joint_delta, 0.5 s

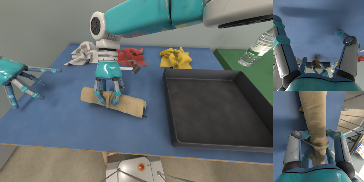R joints 66 -8 -76 28 100 -87 -80, 360 49 46, -56 11 -82, -43 81 40, 34, tips 0 -28 123, 25 0 124, 0 19 123, -20 0 124. L joints 46 57 -70 77 -74 59 48, 442 299 46, -10 -45 -89, 83 45 -33, 109, tips 0 62 123, 96 0 108, 0 -61 123, -94 0 111. Torso joints 557. Base. Head -9 52. Camera 151 -11 344, 61 -9 -79, -15 -99 0

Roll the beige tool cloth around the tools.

R509501488500472529513497t500503499i497500499m500498500r502500499 L500500500500500500500501t500500500i500500501m500500500r498500498 B500500500
